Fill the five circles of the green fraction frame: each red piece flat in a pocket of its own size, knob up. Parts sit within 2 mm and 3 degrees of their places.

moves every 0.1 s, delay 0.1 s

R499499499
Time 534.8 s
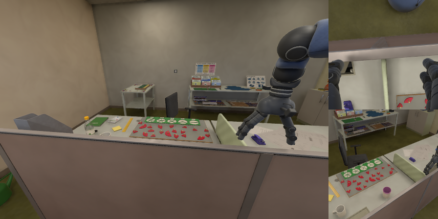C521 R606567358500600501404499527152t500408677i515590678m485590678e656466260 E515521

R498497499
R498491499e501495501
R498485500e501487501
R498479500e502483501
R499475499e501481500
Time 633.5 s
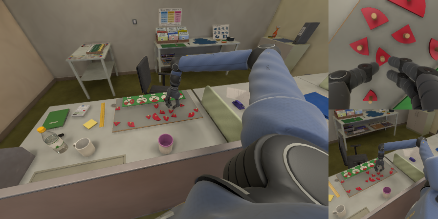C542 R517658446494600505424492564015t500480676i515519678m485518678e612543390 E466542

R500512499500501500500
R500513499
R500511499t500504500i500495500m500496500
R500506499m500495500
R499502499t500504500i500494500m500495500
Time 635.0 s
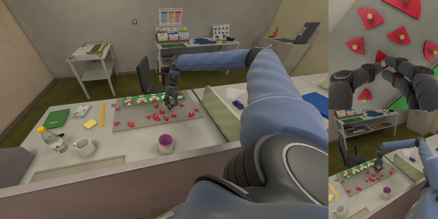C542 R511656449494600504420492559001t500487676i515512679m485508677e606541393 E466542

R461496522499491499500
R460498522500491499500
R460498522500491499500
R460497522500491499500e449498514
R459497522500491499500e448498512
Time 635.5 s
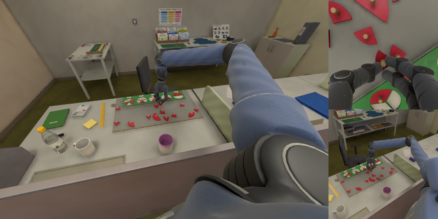C542 R489655462495600501411495544001t500487676i515512679m485507677e580539402 E466542

R459497523501492499500e445502511
R459498523501492499500e443503509
R460499522500491499500e441504506
R461499522500491499500e441505503
R462498521501491500500e443506501
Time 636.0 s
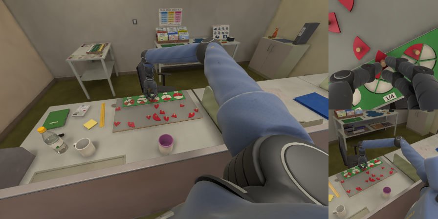C542 R467655475497600499404498529001t500487676i515512679m485507677e548539406 E466542

R470501516501492500500e452506499
R481506510501493499500
R491509504
R496508501501498500500
R500506499
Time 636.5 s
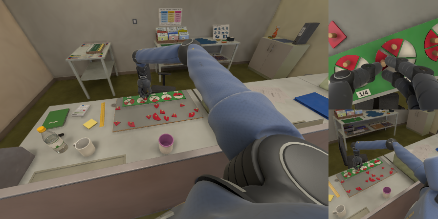C542 R458659481498600499402498518001t500487676i515512679m485507677e533542405 E466542

hold
hold
hold
hold
hold
R501498499
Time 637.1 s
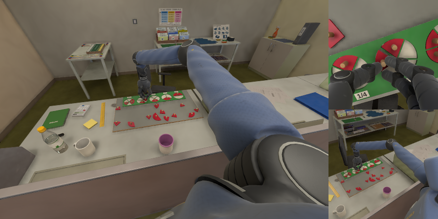C542 R458660481498600500402498518001t500487676i515512679m485507677e533542405 E466542

R501498498
hold
hold
hold
R499501499500501499500
R499504499499501498500
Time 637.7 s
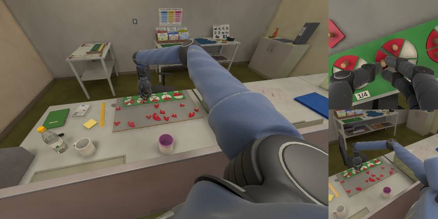C542 R458660481498600500402498518001t500487676i515512679m485507677e532543405 E466542

R499504499
R498502498
R498500498
R497499498
R498500499
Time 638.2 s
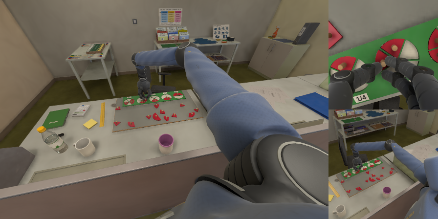C542 R457662481500600499402500519001t500487676i515512679m485507677e529544405 E466542

Rt500502499i500496498
R501501498t500501500i500499500
Rt500499500i500501500m500501500
Rt500498500i500502500m500503500
R500497499t500497500i500504500m500504500
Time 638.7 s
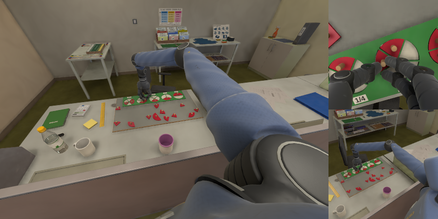C542 R457663481500600499402500519003t500485677i515513679m485508677e529545405 E466542

R500493498t500496500i500505500m500505500
R501487497t500495500i500505500m500507501
R505482493501498500500t500498500m500507501
R511480487501497501500t500499500i500501499
R520486476500497501500
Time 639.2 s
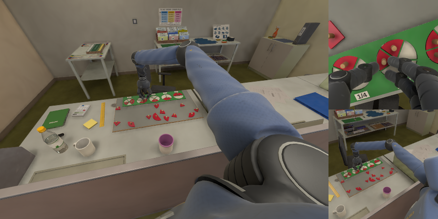C542 R458657479499600500401499517015t500480677i515519679m485516678e537540405 E466542

R529494466500496501500e550492501
R534498461500495502500
R535498458499495502500
R535499457499496501500
R535499457500496501500e551501492
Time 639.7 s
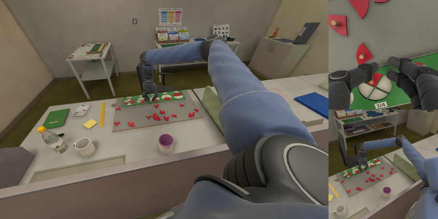C542 R475655460497600500400497509015t500480677i515518678m485518678e569537404 E466542

R535499458499495501500e549500490
R536499458499495501500e549503488
R535499458499496501500e549502486
R535499458499496501500
R533499462499495501500
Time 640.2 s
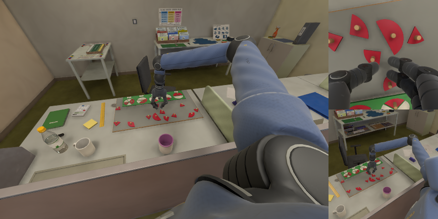C542 R494655437494600501400494501015t500480677i515518678m485518678e597537396 E466542

R528501466499495501500
R518504477499497501500
R509507487499498501500
R504505495
R501501498
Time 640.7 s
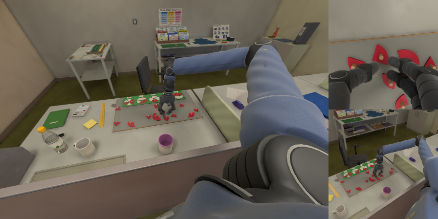C542 R505658425492600500400492494015t500480677i515518678m485518678e609540391 E466542

hold
hold
R499505499e495500502
R499512499
R499513499
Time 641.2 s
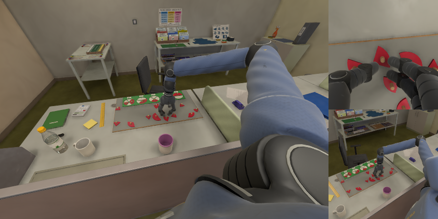C542 R505661425492600500400492494015t500480677i515518678m485518678e608540392 E466542

R500511499t500504500i500496500m500496500
R500506499500500500500t500505500i500495500m500495500
R500503498t500505500m500495500
Rt500505500i500495500m500495500
Rt500505500i500495500m500495500
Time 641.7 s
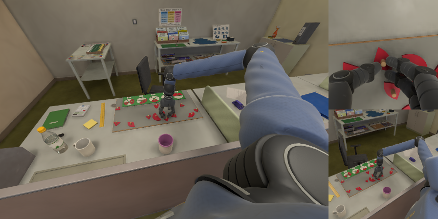C542 R505666425492600500400492494005t500486677i515514678m485513678e607542392 E466542

Rt500500499i500499500m500495500
R500498499t500502499i500498499m500499500
R500493499t500505498i500496498m500499499
R500487500
R497479504500502500500m500499499
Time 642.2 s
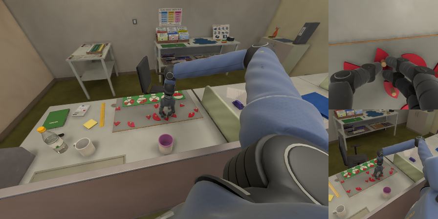C542 R505663425492600500400492494001t500488676i515513678m485509677e608541392 E466542

R493474511499505501500
R486479523499506502500i500495498e488493505
R481490532499507502500t500503499e477497510
R478497538499508502500e472501512
R478499540499508502500e470501512
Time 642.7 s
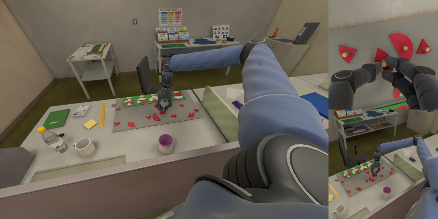C542 R497656439489599498401489507001t500488677i515513678m485508677e600538396 E466542

R478498540499508502500e471502511
R477497540500508503500e468503511
R477497540500508503500
R477497540500507502500
R478499540501507502500
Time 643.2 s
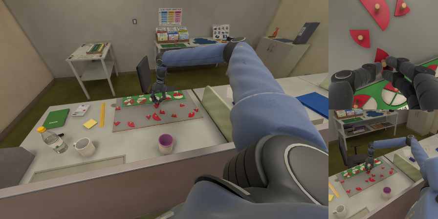C542 R484655463484599497403485521001t500488677i515513678m485508677e581539401 E466542

R477498540501508503500
R478498540501508503500e462507508
R479499537501508503500e460507506
R483502528501507502500
R489506518501506502500
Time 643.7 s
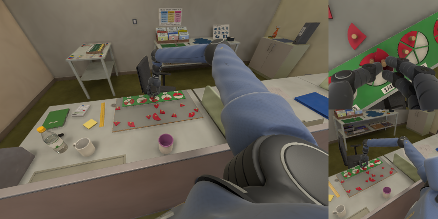C542 R473654483480598499408481535001t500488677i515513678m485508677e563541405 E466542

R494506510501504502500
R499510502
R500506499501501500500
R500501498
R500498498501500500500
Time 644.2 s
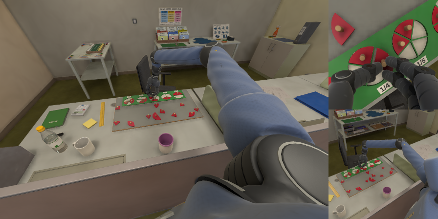C542 R471658486478598500410479539001t500488677i515513678m485508677e560544405 E466542

hold
R500499499
R500502498501501499500
R500504498501503498500
R499504498
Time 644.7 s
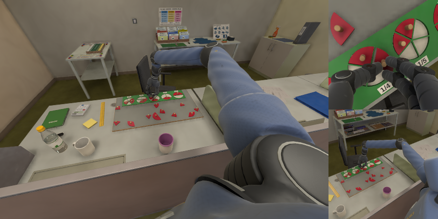C542 R472660486479598502411480541001t500488677i515513678m485508677e561545405 E466542

R500502498
R503500499
R504499499
R502500499
R500500499t500502499i500496499
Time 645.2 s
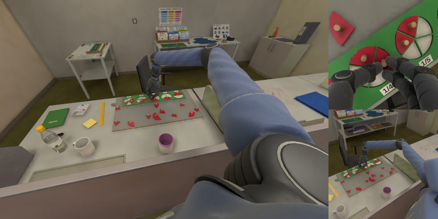C542 R473661486479598502411480541001t500488677i515514678m485508677e561545405 E466542

R499501498t500501500i500498500
R498501498t500499500i500501500m500501500
Rt500497500i500501499m500503500
R499499499t500495500i500502499m500504500
R500494499t500494500i500504499m500505500
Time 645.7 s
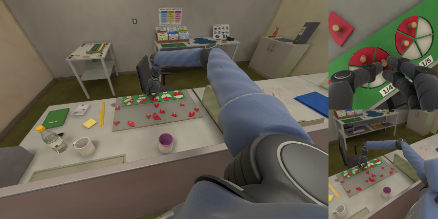C542 R472661486480598502411481541004t500487676i515516678m485510677e560546405 E466542

R501488497500501499500t500492501i500504500m500507501
R504481492500505498500t500495501i500502500
R507478484500508497500m500504501
R514484472500512496500t500500501i500499500
R521494461500514495500t500501500e530496495
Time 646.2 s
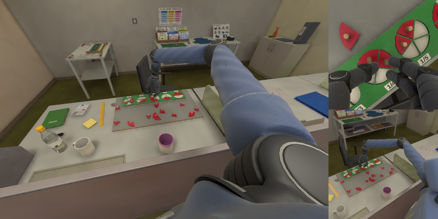C542 R476654479484599505416484551016t500480677i515519678m485517678e569542404 E466542

R523499458499514494500m500501500e527498495
R520500461499514495500e519500496
R513504472498512496500e510503498
R507507485498508497500
R502505494499504498500
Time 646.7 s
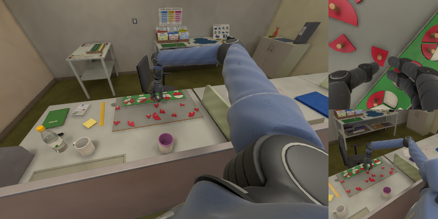C542 R485656463493600506429491570015t500481677i515518678m485518678e579541402 E466542

R500501498
hold
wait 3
R499498499
hold
hold
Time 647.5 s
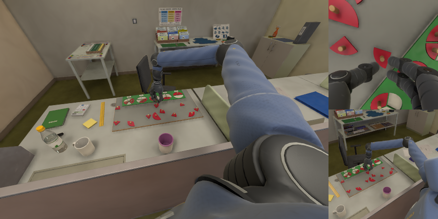C542 R485656463494600506429492570015t500481677i515518678m485518678e579541402 E466542

hold
R499505498
R499512498
R500513499
R500511499t500505500i500496500m500496500
R500507498t500506500i500495500m500495500
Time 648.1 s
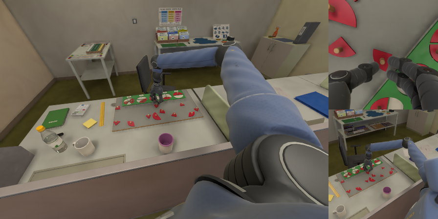C542 R485662463494600505429492570013t500482677i515517678m485517678e578544402 E466542

R500502498500500500500t500506500i500495500m500495500
R500499499t500506500i500495500m500495500
Rt500501500i500499500m500495500
Rm500495500
Rt500503499i500497499m500499500
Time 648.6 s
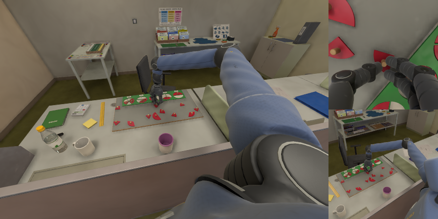C542 R485663463494600505429492570003t500487677i515514679m485510678e578545403 E466542

R500494499t500506498i500495498m500499499
R500487500500499499500t500507498
R500477504500496499500t500505498i500494498m500499499
R499473511500492498500
R500480524500489498500i500494498e478490504
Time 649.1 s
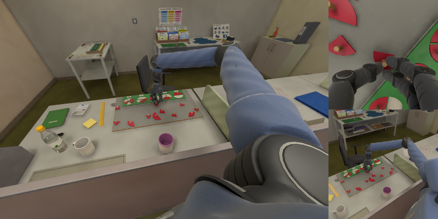C542 R485657464495600505426493567000t500489677i515514679m485508677e576541403 E466542

R500490535500487497500e470492505
R501496541501486497500e462496506
R501499541501486497500
R501500533501487497500
R501504521502489497500
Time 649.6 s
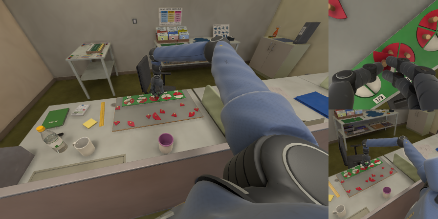C542 R486654485498600504411497546000t500489677i515514679m485508677e559538405 E466542

R501508509502493498500
R500510502
hold
R500500499
hold
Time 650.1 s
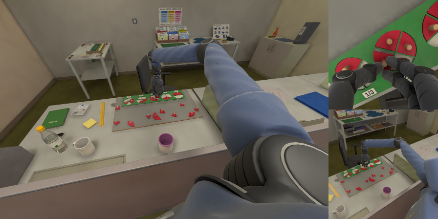C542 R486658489500600505408498539000t500489677i515514679m485508677e555540405 E466542

hold
R500501498500501500500
R501504498500503501500
R501504498
R500502498500501500500
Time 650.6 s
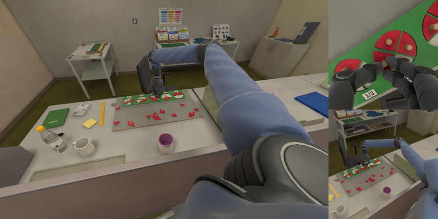C542 R487659489500600505409498541000t500489677i515514679m485508677e556542406 E466542

R497500497
R496499497
R498500498
Rt500503499i500496499
R501501499t500501500i500499500
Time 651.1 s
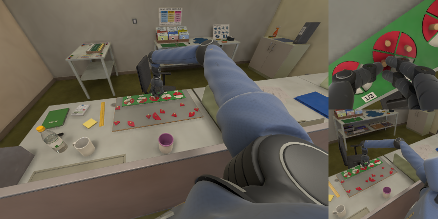C542 R486660489500600505409498541000t500488677i515514679m485508677e555542406 E466542

Rt500499500i500501500m500501500
Rt500498500i500503500m500503500
Rt500497499i500504499m500504500
R500493498t500496499i500505500m500505500
R501487497t500493500i500503500m500506501
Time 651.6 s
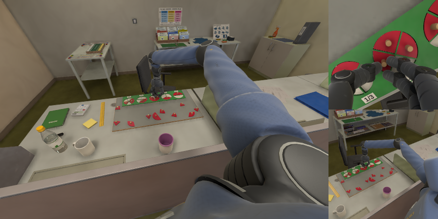C542 R486661489500600505409498541006t500485677i515517678m485511677e555542406 E466542

R504482493t500495500i500501500m500506501
R508480487500500501500
R515486477e530493496
R522494466499500501500e540495494
R525498460
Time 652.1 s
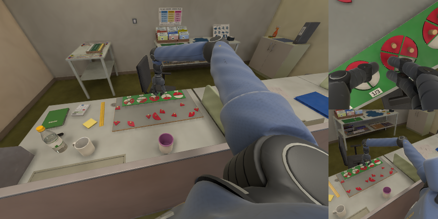C542 R491653481499600505409497541016t500480677i515519678m485517678e571536403 E466542

R526499459499500501500
R526500458499500502500
R526498458e544504487
R527498458498500501500e541503486
R526499458498500501500e539503485
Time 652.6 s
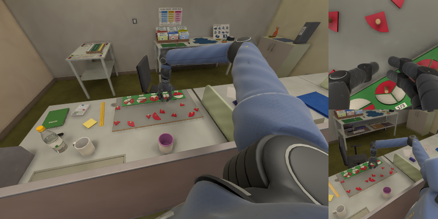C542 R505654459496600505409495541016t500480677i515519678m485518678e597538396 E466542

R526499458499500501500e540505483
R526499458499500501500e541505481
R525500461498500502500e537506481
R522500466
R514503477
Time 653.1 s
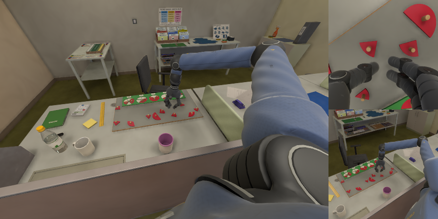C542 R519654437493600504409492541016t500480677i515519678m485518678e619540386 E466542

R507507488
R502505495499499500500
hold
hold
hold
